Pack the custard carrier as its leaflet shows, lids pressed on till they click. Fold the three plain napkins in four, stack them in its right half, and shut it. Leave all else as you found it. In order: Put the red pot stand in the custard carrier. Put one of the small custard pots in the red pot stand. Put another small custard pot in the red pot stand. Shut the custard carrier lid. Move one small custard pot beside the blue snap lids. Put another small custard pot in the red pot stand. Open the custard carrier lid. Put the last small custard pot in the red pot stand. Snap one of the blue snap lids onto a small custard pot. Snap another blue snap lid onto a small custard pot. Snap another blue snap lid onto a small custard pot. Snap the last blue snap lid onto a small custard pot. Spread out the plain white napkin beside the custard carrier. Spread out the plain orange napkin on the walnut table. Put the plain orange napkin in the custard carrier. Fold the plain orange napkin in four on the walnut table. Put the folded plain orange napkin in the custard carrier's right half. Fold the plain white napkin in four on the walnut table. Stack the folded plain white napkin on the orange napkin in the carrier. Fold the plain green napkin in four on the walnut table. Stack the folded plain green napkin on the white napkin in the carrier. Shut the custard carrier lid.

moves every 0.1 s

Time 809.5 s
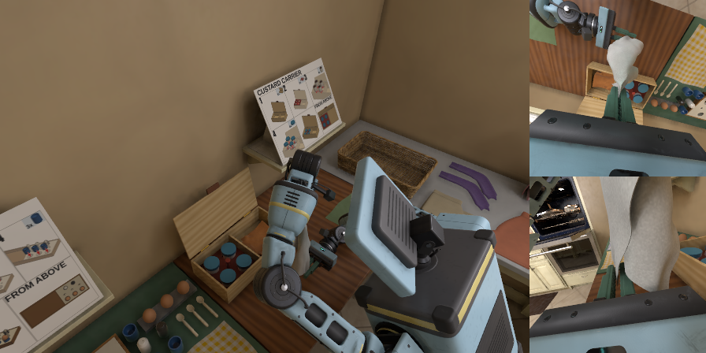C540 R534747416434503425425500566002e636750499 L526687432494599514436507423002e510672360

hold
hold
hold
hold
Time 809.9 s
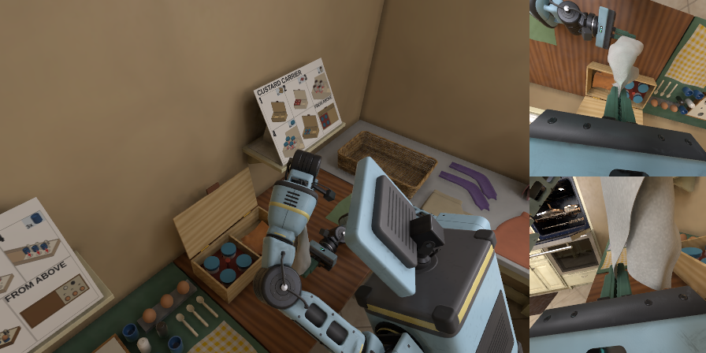C540 R535747416434503425425500566002e636750499 L526687432494599514436507423002e510672360

hold
hold
hold
hold
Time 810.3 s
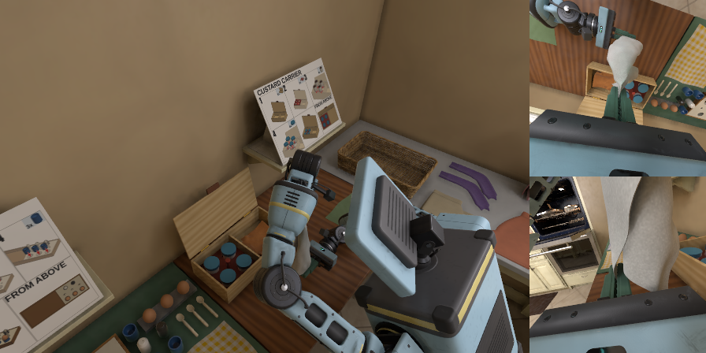C540 R535747416434503425425500566002e636750499 L526687432494599514436507423002e510672360

hold
hold
hold
hold
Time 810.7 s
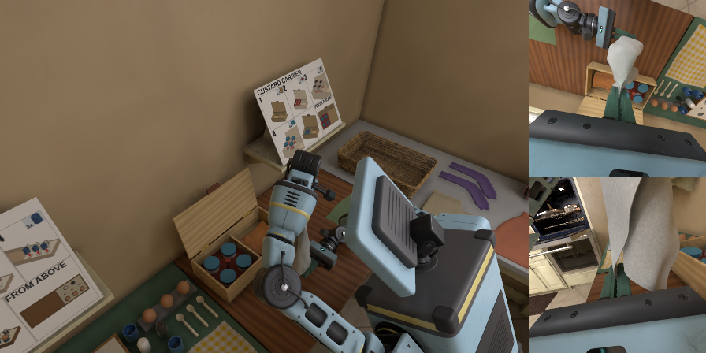C540 R535747416434503425425500566002e636750499 L526687432494599514436507423002e510672360

hold
hold
hold
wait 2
R501499502 L500501500500499500500
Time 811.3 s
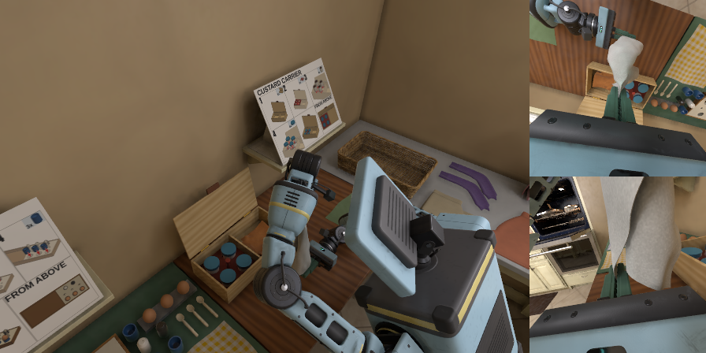C540 R535747416434503425425500566002e636750499 L526687432494599514436507423002e510672360

R502497504501500498500 L499501500500497499500
R504494507503500497500 L499502499500495498500
R505492509505500496500 L498503498501493497500
R507490512506500494500 L497505497501491497500
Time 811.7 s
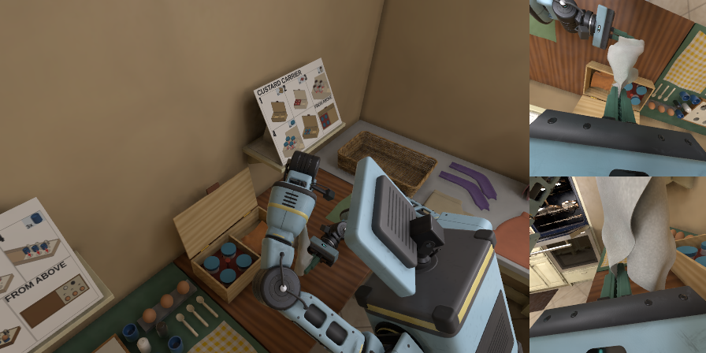C540 R536745419434508425425500566002e637742503 L526688432495599514441508420002e509672359

R509488515508500493500 L497506496501490496500
R510487517508500493500 L498506497501489495500
R510487517508500493500 L498506497502488495500
R510486517509500492500 L497507496502488495500
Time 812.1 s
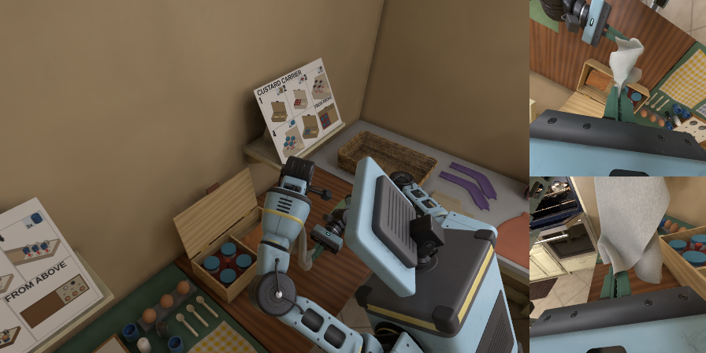C540 R540739427436525427425500566002e641723508 L524691430499599516458514410002e507675357

R509484516509500492500 L497508496501487495500
R508482516509500492500 L497509496501487494500
R508480516509500492500 L498510496502488493500e493506488
R507479516509500491500 L497511496502487493500e493506486
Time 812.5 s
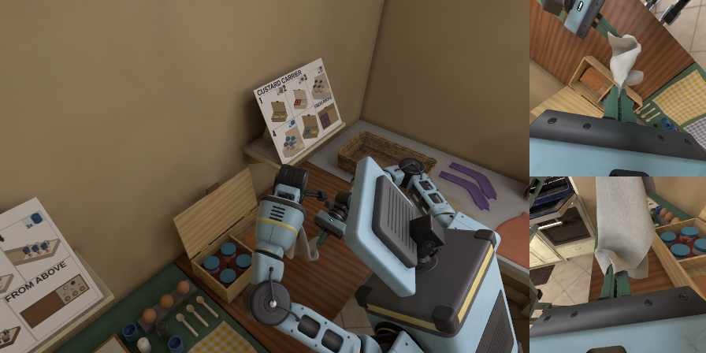C540 R544731434440542432425500567002e645707509 L523695428505598519477519404002e504678352

R507478516510500491500 L497512495502487492500
R507478517510500491500 L498512496502487492500
R506478517510500491500 L498512496502487492500
R506477516509499492500 L498512496501488492500
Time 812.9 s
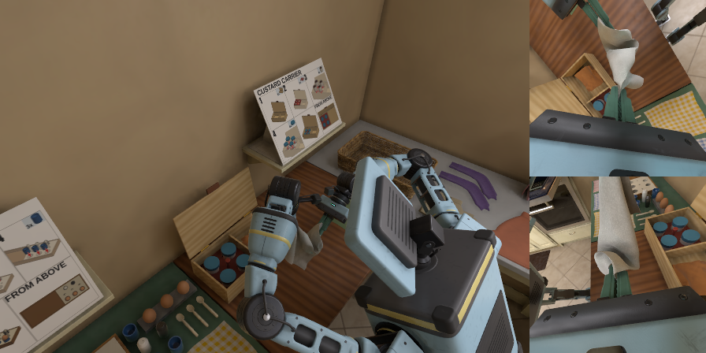C540 R547722441447559440425500567002e647695507 L522700426512597523500523403002e500682346

R506477516510499492500 L498513496501488492500
R506478516510500491500 L499513497502487492500
R505479514509500491500 L499512498502487491500
R504480512509500492500 L500512499502488490500
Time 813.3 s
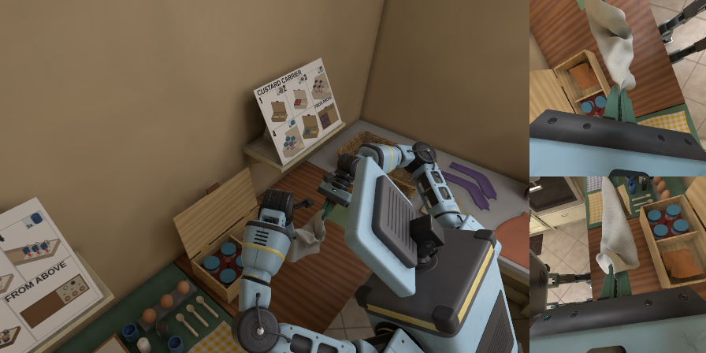C540 R550713447454572448425500566002e646686504 L522705425518594528519524405002e497687341

R503480510510500492500 L502513500502489489500e495511486
R503480509510500492500 L503512501502489489500
R502481508509500492500 L503512502501489488500
R501481508509500492500 L503512502501490488500
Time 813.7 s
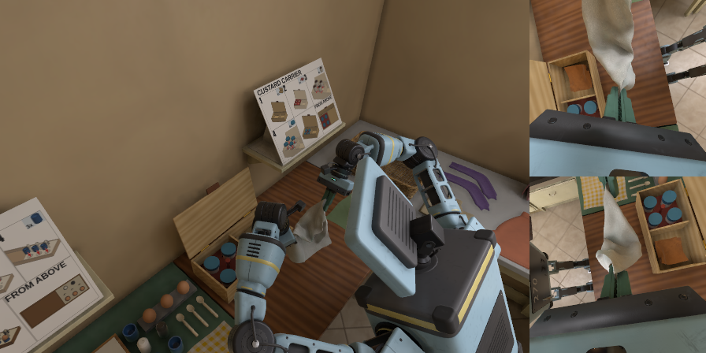C540 R551703452465585461425500566002e641677499 L523711425529589535542521412002e495692336

R501481508509500492500 L504512502502490489505
R501482507508500492500 L503512502503490488500
R501484506508500493500 L503512502503490488506
R500486505507500494500 L502511502504491488500
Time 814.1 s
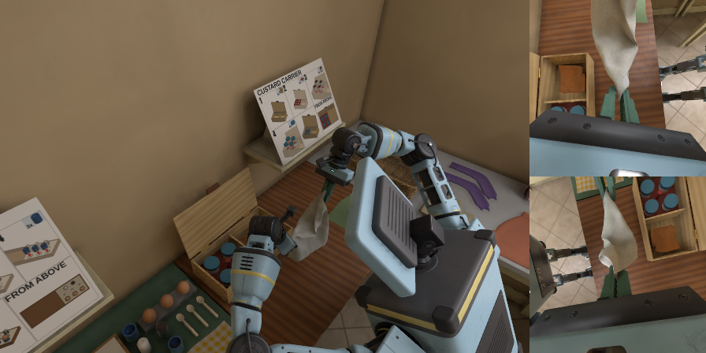C540 R552695455476593472425500566002e636669492 L524717426539581543558515420011e494699331

R501487505506501494500 L502510502505493488510
R501489504506500495500 L502510502505494488500
R500490502505500496500 L501510501505495488508e498515483
R500492502504500497500 L501511501506495488500e500516483
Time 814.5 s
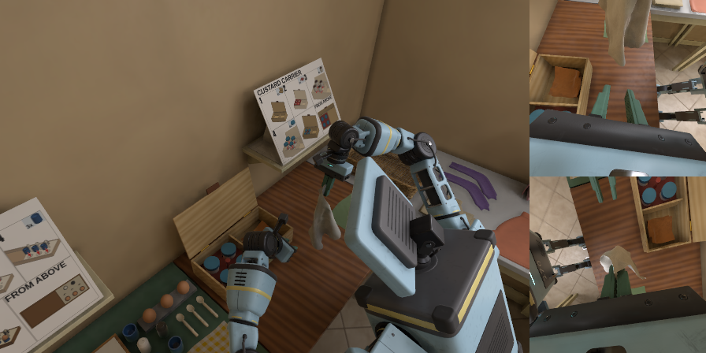C540 R552690457482596480425500566002e632664487 L525721427547571552567510427027e493706324

R500493502503500497500 L501512502507496488505e500520484
R500494502503500497500e496493491 L502514503508497488500e501521486
R500496501 L502515503509498488500e502522486
R500496501501500499500 L502515502510499489500e502522487
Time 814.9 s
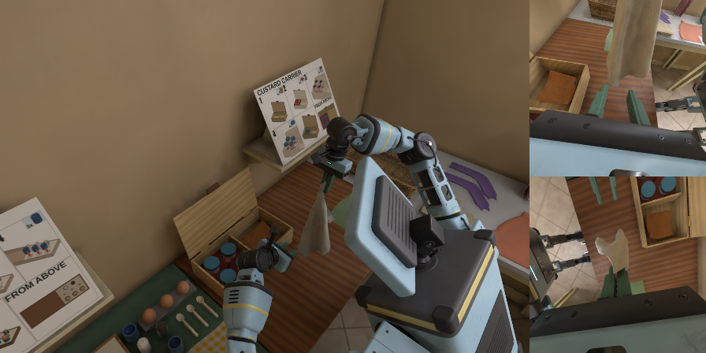C540 R552687457487598484425500566002e630661484 L526727428556553564573504432034e493715318

R500498501501500499500 L502517503510500489505
R500498501 L503518503510500489500
R500496501501500500500 L502515503510499489503
R500498501 L502516502509499489500
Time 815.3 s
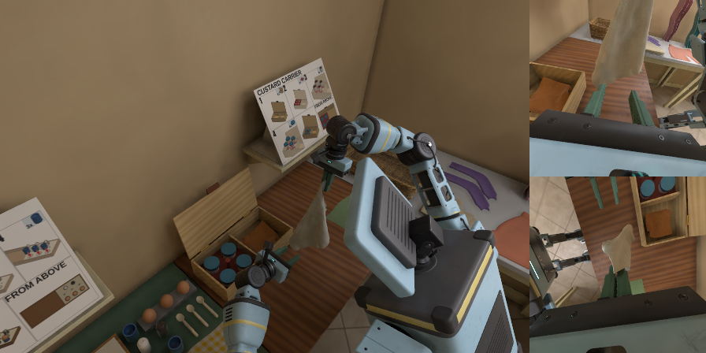C540 R552686458488598486425500566002e629661483 L527735429563532571574502433042e495726314

R500498501501500499500 L501516502509499490500
L501514501508499491500
R500499500 L501511501507500493500
L501507501505500495500
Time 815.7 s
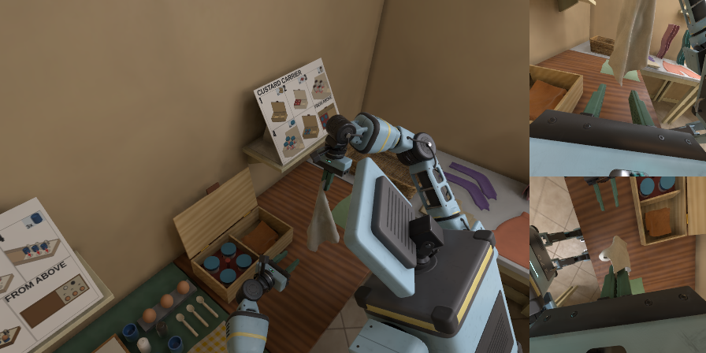C540 R552685458488598487425500566002e629661482 L527741430565515574575501434042e497737312

R500499500 L501504501503500497503e505514500
hold
L500501500500500499500
hold
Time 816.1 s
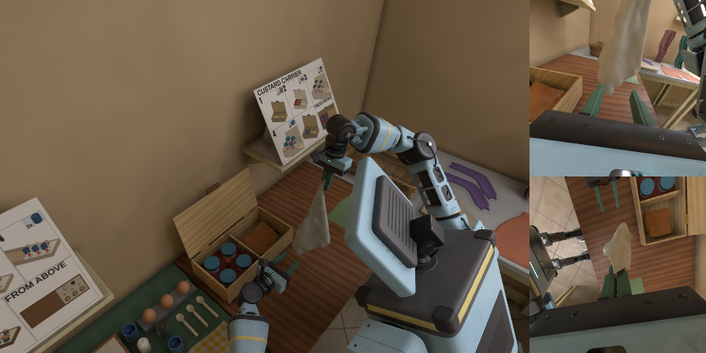C540 R552685458488598487425500566002e629660482 L528742430566511575575500434045e498741312

hold
hold
hold
hold
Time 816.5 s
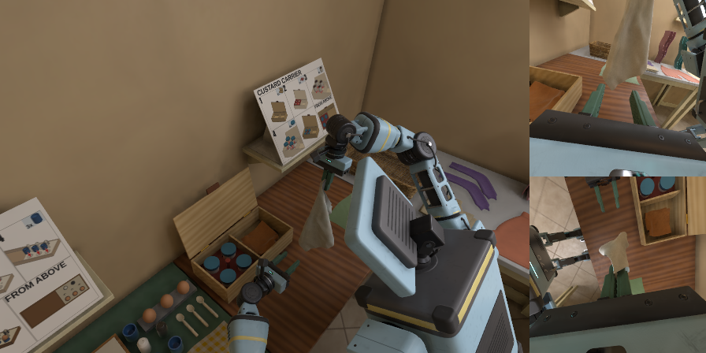C540 R552685458488598486425500566002e629660482 L528742430566511575575500434045e498741312

hold
hold
hold
hold
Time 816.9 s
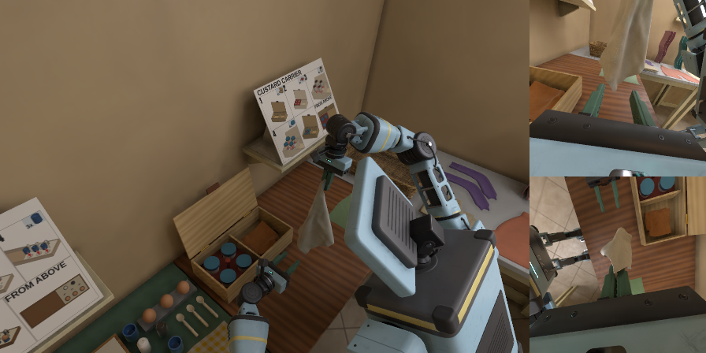C540 R552685458488598486425500566002e629660482 L528742430566511575575500434045e498741312

hold
hold
hold
hold
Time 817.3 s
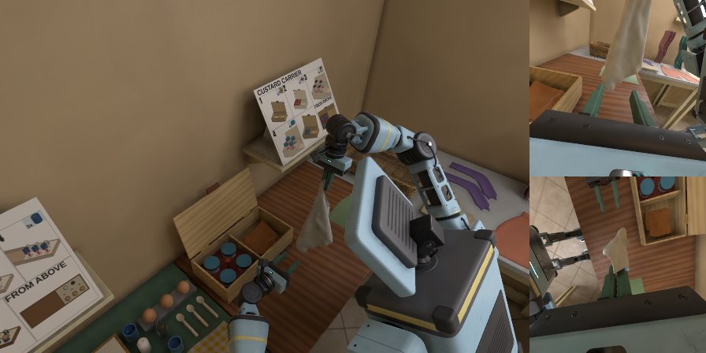C540 R552685458488598486425500566002e629660482 L528742430566511575575500434045e498741312

hold
hold
hold
hold
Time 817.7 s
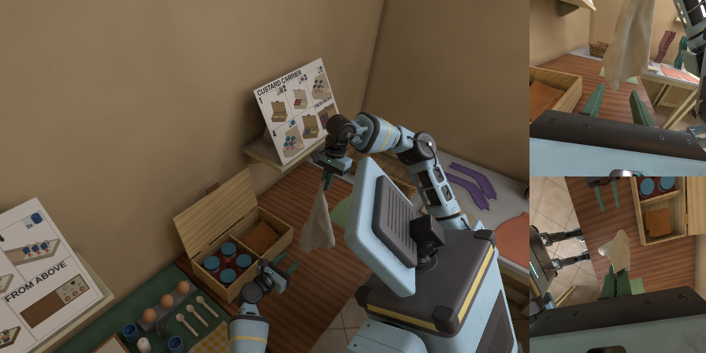C540 R552685458488598486425500566002e629660482 L528742430566511575575500434045e498741312

hold
hold
hold
hold
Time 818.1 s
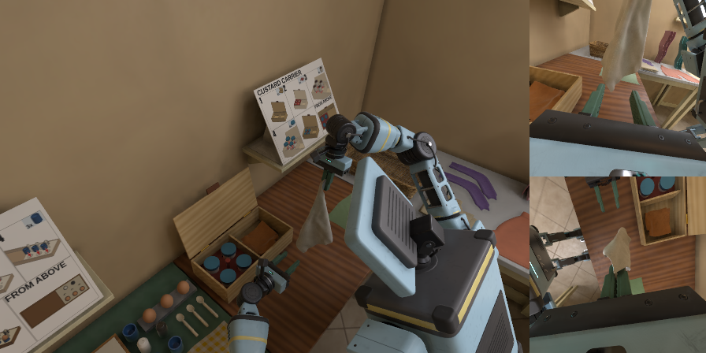C540 R552685458488598486425500566002e629660482 L528742430566511575575500434045e498741312

hold
hold
R500500500501496500500
R500500500501492501500
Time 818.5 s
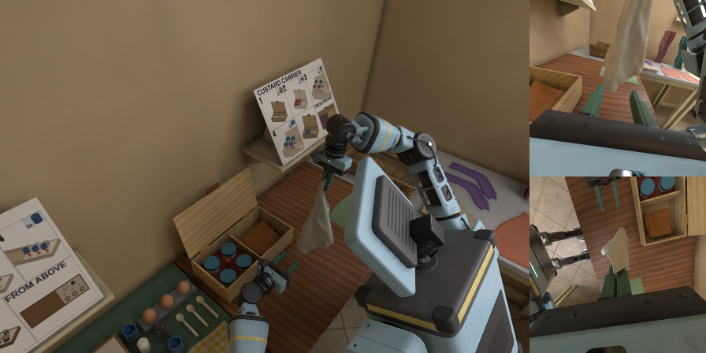C540 R552685458489598487423500564002e628661482 L528742430566511575575500434045e498741312

R500500500502486502500
R500500501503480503500
R500500500503472504500
R500500500503466504500
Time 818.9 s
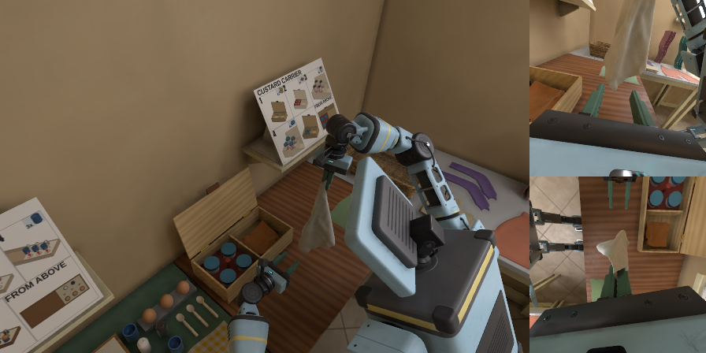C540 R552685458488598487410495544002e627663483 L528742430566511575575500434045e498741312

R500500500505462505500
R500500500505458506500
R500500500506454506500
R500500500506452506500
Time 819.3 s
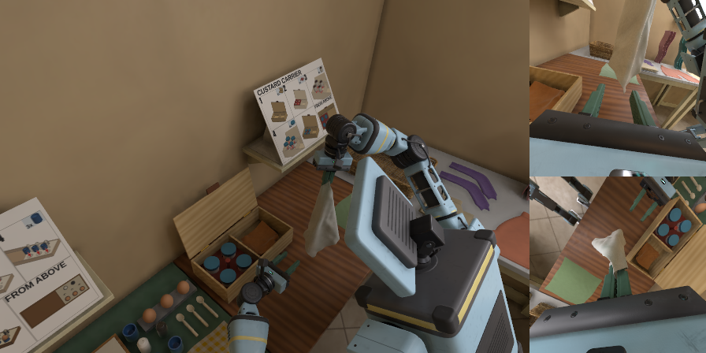C540 R552685458488598487404485475002e625667485 L528742430566511575575500434045e498741312

R500500500506451506500
R500500500506451506500e496508503
R500500500506452507500
R500500499505452507500
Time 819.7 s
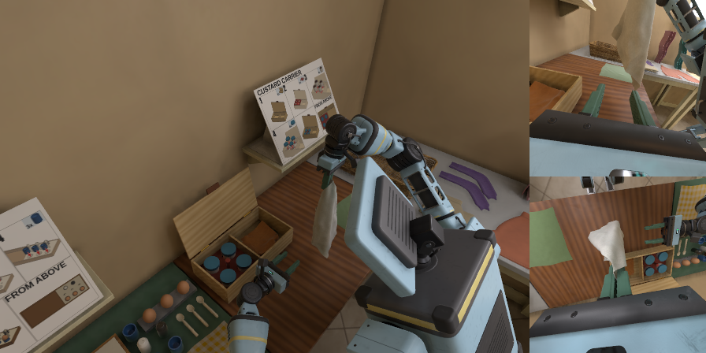C540 R552685458488598487449483416002e622670487 L528742430566511575575500434045e498741312

R500500500505453506500
R499500500505455505500
R499500500505460505500e497503500
R500500500505464505500e503498500
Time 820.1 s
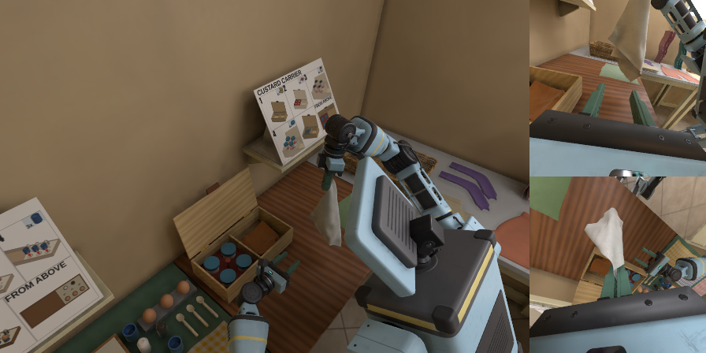C540 R552685458489598487514488402002e620673487 L528742430566511575575500434045e498741312

R501500500504468505500
R501500500503472504500e500501501
R500500501502478502500
R500500500502483502500
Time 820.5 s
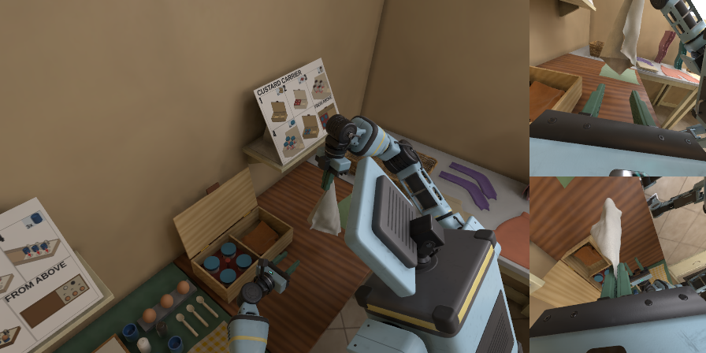C540 R552685458489598486554495416002e620673488 L528742430566511575575500434045e498741312

R500500500502488502500
R500500500501492501500e502497499
hold
R500500500500499500500
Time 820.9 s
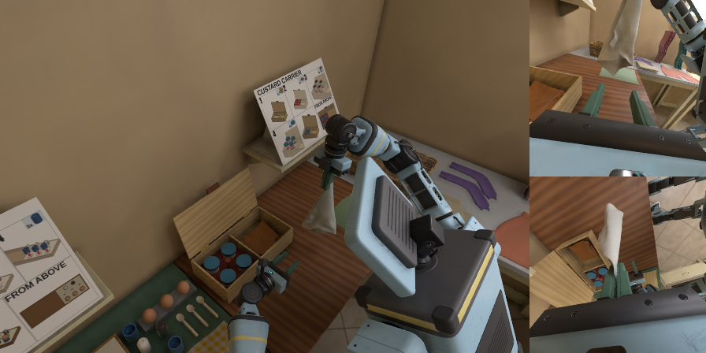C540 R552685458489598487565497424002e620673487 L528742430566511575575500434045e498741312

hold
hold
hold
hold
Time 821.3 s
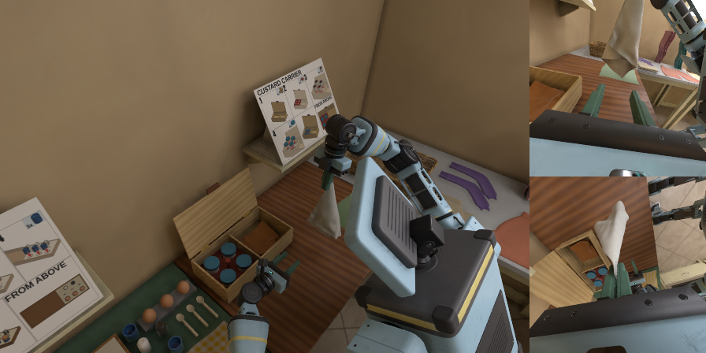C540 R552685458489598487565497424002e620673487 L528742430566511575575500434045e498741312

hold
hold
hold
hold
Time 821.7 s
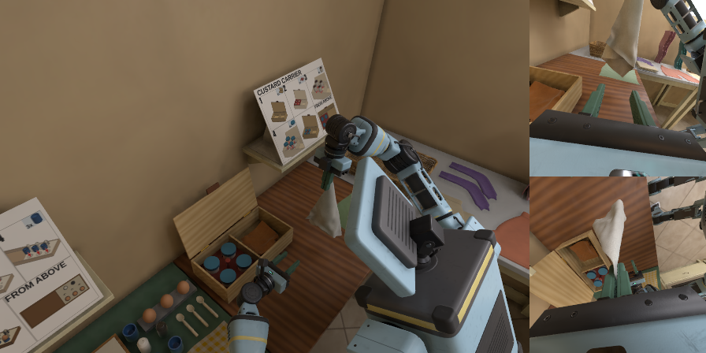C540 R552685458489598487565497424002e620673487 L528742430566511575575500434045e498741312

hold
hold
hold
hold
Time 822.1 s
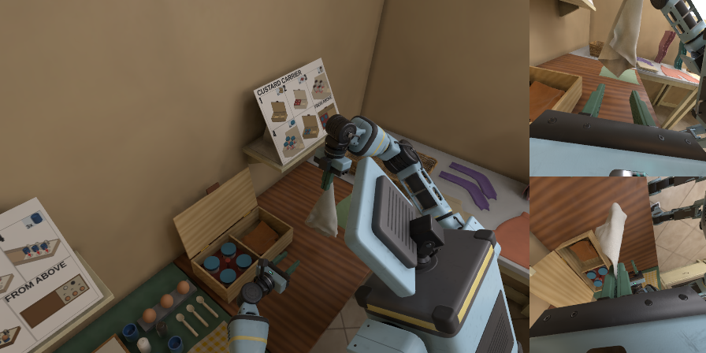C540 R552685458489598487565497424002e620673487 L528742430566511575575500434045e498741312

hold
hold
hold
hold
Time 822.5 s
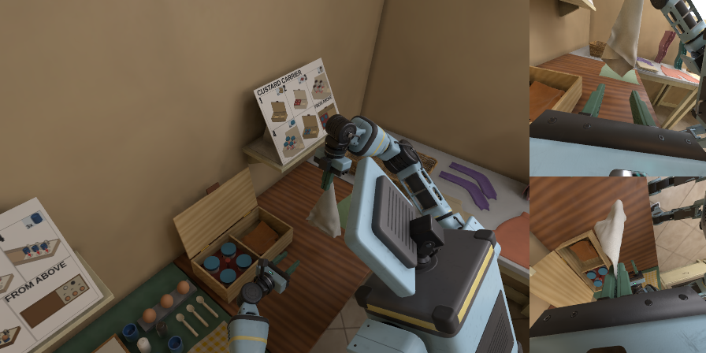C540 R552685458489598487565497424002e620673487 L528742430566511575575500434045e498741312

hold
hold
hold
hold
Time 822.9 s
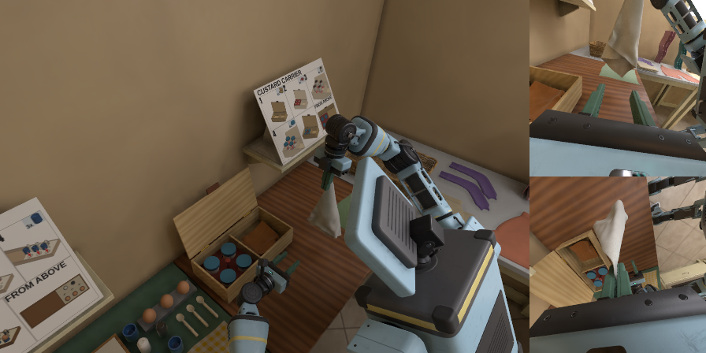C540 R552685458489598487565497424002e620673487 L528742430566511575575500434045e498741312

hold
hold
hold
hold
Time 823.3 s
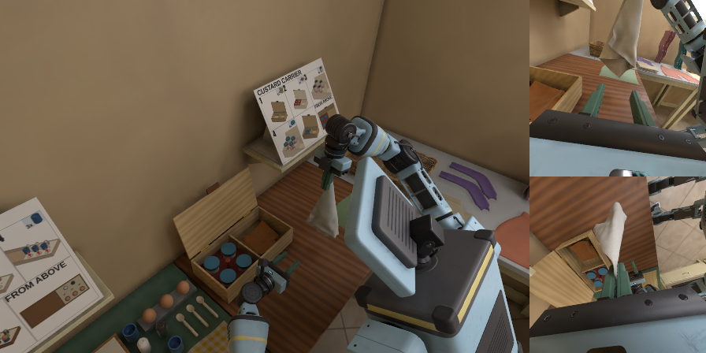C540 R552685458489598487565497424002e620673487 L528742430566511575575500434045e498741312

hold
hold
hold
hold
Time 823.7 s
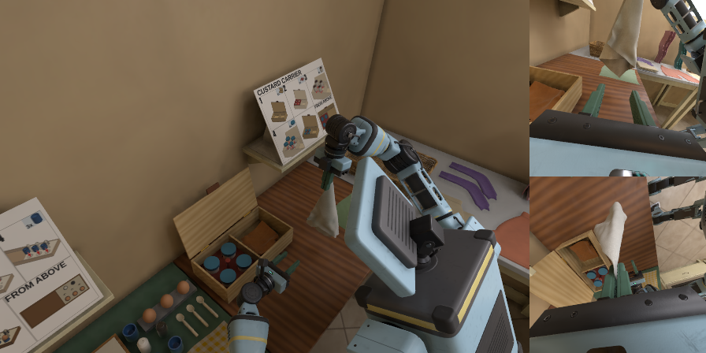C540 R552685458489598487565497424002e620673487 L528742430566511575575500434045e498741312

hold
hold
hold
hold
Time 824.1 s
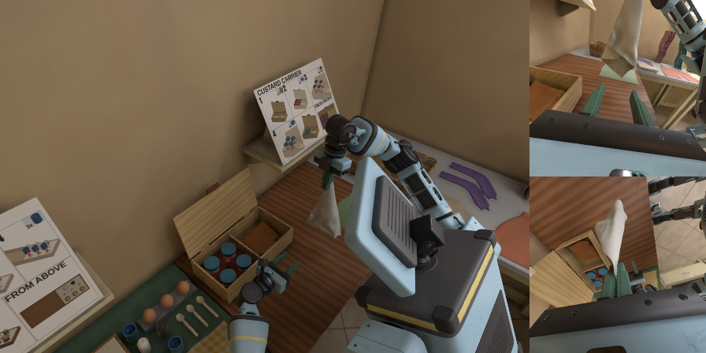C540 R552685458489598487565497424002e620673487 L528742430566511575575500434045e498741312

hold
hold
hold
hold
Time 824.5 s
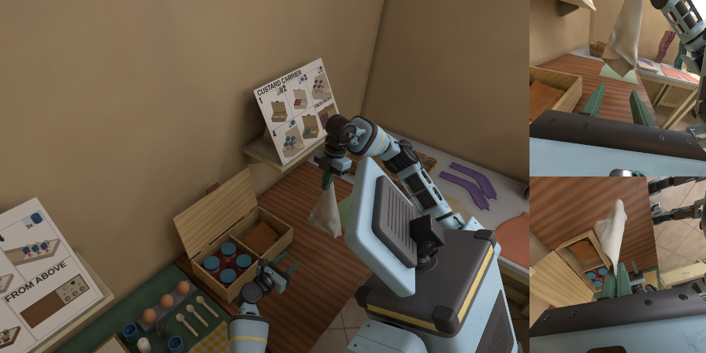C540 R552685458489598487565497424002e620673487 L528742430566511575575500434045e498741312

hold
hold
hold
hold
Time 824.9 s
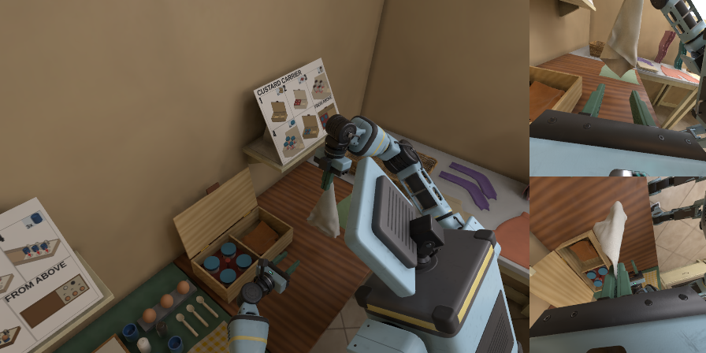C540 R552685458489598487565497424002e620673487 L528742430566511575575500434045e498741312

hold
hold
hold
hold
hold
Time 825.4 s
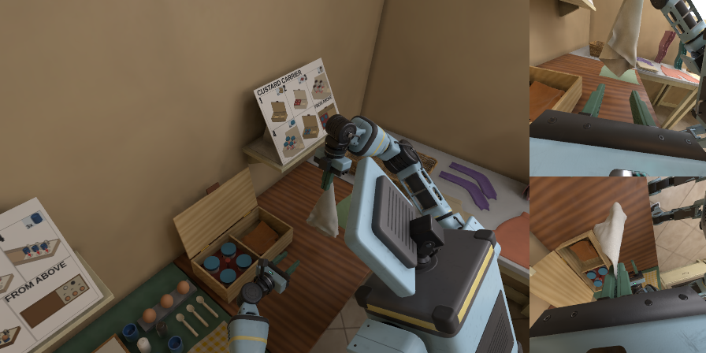C540 R552685458489598487565497424002e620673487 L528742430566511575575500434045e498741312

L500499502500501501500
L501497505499502502500e499502509
L502494510498504502500e497501516
L502491514497505503497e494495522
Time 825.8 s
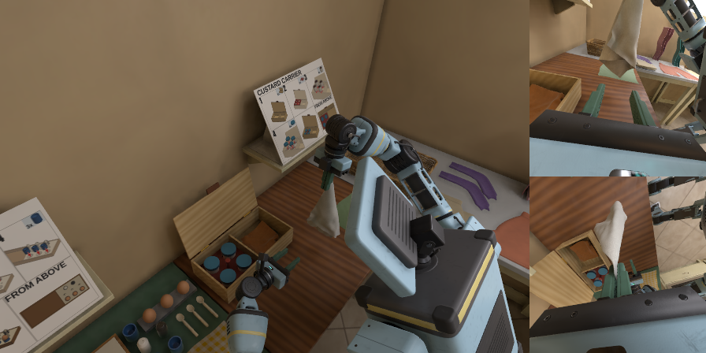C540 R552685458489598487565497424002e620673487 L528740433569514571572500431045e498741316

L502488517497507504500e492489528
L502488519497508504500
L503487520496508505500
L503487520496508505500
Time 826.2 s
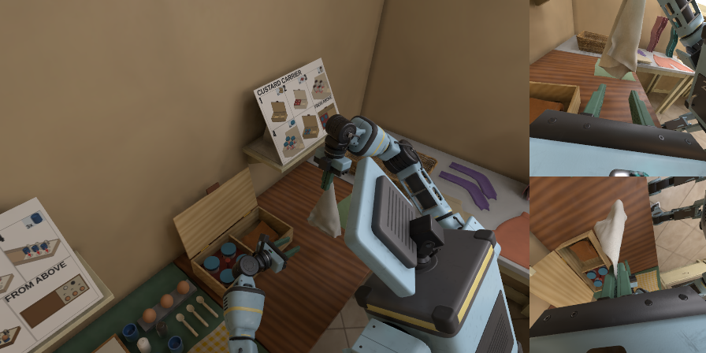C540 R552685458489598487565497424002e620673487 L529734442576523562563501422042e495736330

L502486520496508505500
L503487520496508505500
L504487520497509504500
L505488519497509504497
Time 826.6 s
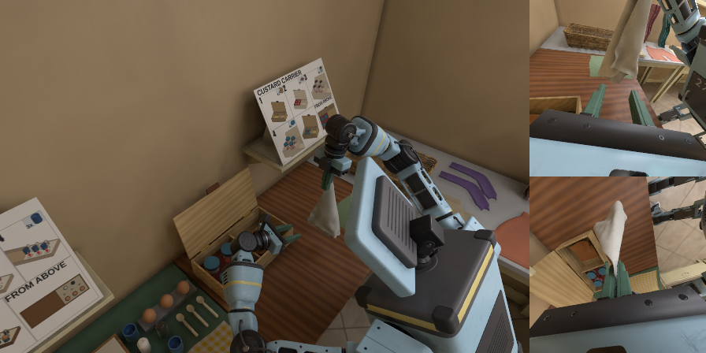C540 R552685458489598487565497424002e620673487 L530729449581530551553501415042e495730347

L508490518497508505500
L512492516497508505500
L514495513497508505500e507483527
L513497511498507504497
